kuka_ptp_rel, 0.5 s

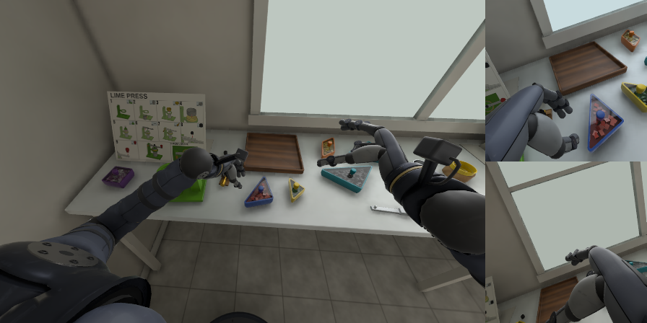R joints 51 41 -44 138 22 -66 106, 497 -33 1199, 37 81 -45, 92 -25 30, 96, tips 15 -12 123, 24 105 124, 6 106 125, -10 40 67, -21 39 60. L joints 19 41 -21 131 29 -87 69, 488 194 981, 13 -37 -92, -95 -33 0, 34, tips 15 -22 124, 24 -71 125, 7 -71 125, -10 -40 66, -21 -39 60. Torso joints 733. Base. Camera 126 32 1448, 66 28 -70, 39 -92 0

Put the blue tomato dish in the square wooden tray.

R: PTP_REL {A1 0.02, A2 -0.07, A3 -0.04, A4 -0.02, A5 -0.04, A6 -0.05, A7 -0.01}
L: PTP_REL {A1 8.04, A2 -9.29, A3 -12.16, A4 -10.22, A5 -8.92, A6 1.14, A7 -5.59}
